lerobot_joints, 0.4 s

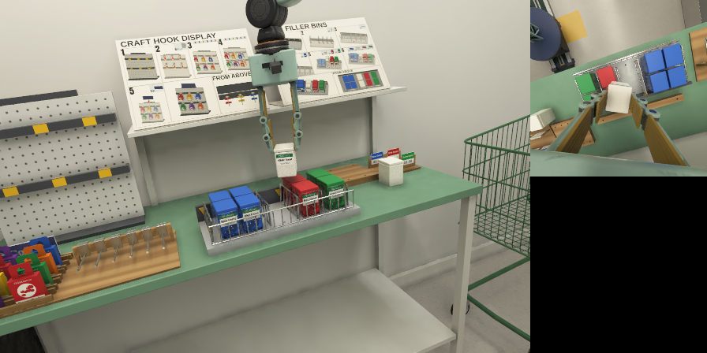R joints -47 48 76 0 57 -107, 655 675 224, -1 -1 -100, 43 90 -2, 55. Torso joints 151. Base. Camera -180 981 425, 91 -26 -32, -31 -94 -12
{"j1.pos": -47.2, "j2.pos": 47.5, "j3.pos": 76.1, "j4.pos": -0.1, "j5.pos": 57.4, "j6.pos": -107.3, "grip.pos": 31, "t1.pos": 151.5, "forward.pos": 0.0, "left.pos": 0.0, "turn_left.pos": 0.0}

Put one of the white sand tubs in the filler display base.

{"j1.pos": -48.6, "j2.pos": 52.9, "j3.pos": 69.1, "j4.pos": 0.1, "j5.pos": 58.2, "j6.pos": -130.5, "grip.pos": 24, "t1.pos": 151.5, "forward.pos": 0.1, "left.pos": 0.0, "turn_left.pos": 0.0}
